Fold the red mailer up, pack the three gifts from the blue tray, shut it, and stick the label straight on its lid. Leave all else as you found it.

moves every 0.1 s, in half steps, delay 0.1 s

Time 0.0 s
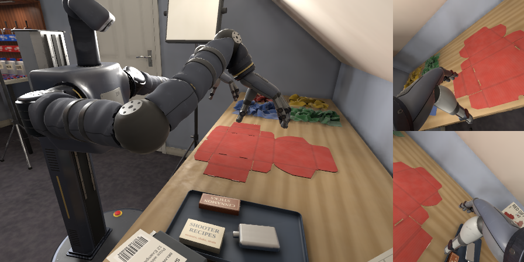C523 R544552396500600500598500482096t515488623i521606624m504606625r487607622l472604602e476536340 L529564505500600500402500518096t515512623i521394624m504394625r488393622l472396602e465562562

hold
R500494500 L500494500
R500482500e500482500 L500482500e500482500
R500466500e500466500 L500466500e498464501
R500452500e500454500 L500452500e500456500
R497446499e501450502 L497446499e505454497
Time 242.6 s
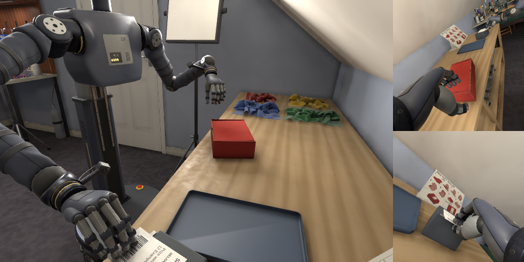C523 R469583321564564458554423465002t515536624i521552626m504553624r487550623l472550609e362527368 L514567502493595471463525590056t515489625i521417625m504418625r487417622l472415609e460563587

Rt500508498i499494498r501496498
hold
hold
R500482500
R500460500
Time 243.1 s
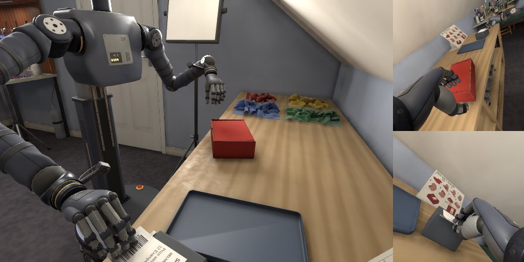C523 R470582321564564458554423465000t515538624i521551625m504553624r487549622l472549609e361527368 L514567502493595471463525590056t515489625i521417625m504418625r487417622l472415609e460563587

R500446500t501505498e483466492
R498442501i499494498e481462494
R498442501t501504499m500498500
R500444500r500501500
R497444502
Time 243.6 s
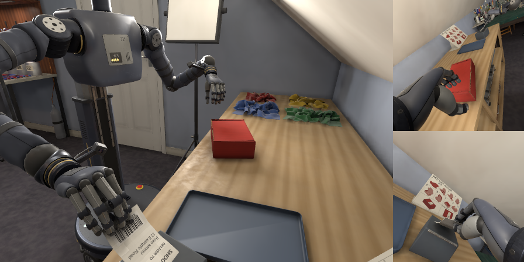C523 R469567322564565458554424465000t515538623i520549625m504552624r488546621l472549609e357518366 L514567502493595471463525590056t515489625i521417625m504418625r487417622l472415609e460563587

R489442505
R482444512
R474450518
R457464529
R441472541
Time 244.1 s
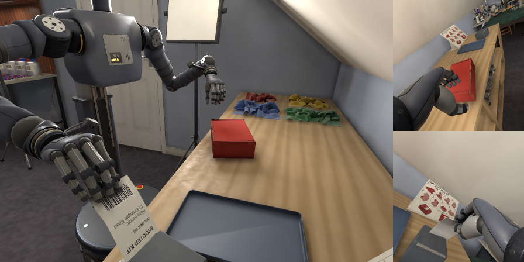C523 R461554327564565458554424465000t515538623i520550625m504552625r488547621l472549609e348509368 L514567502493595471463525590056t515489625i521417625m504418625r487417622l472415609e460563587

R416482555
R406486562
R436492544i500495498m500498499
hold
R500504500
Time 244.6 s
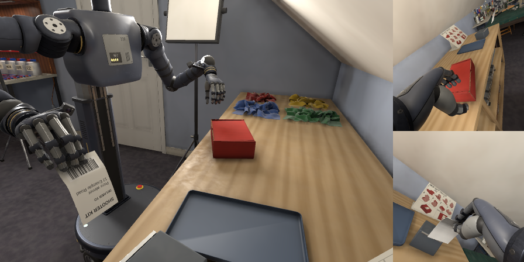C523 R446551337564564458554423465000t515538623i521549625m504552625r488547621l472549609e336496373 L514567502493595470464525590056t515489625i521417625m504418625r487417622l472415609e460563587

hold
R506500508499498498500 Lt500503500i500497500m500496500r500497500l500497500
R536500553498492497500 L506498501503500501500
R571502600497484495500 L513496498507500500500m500497500
R589504619497480495500m500497498 L519496496509500499500
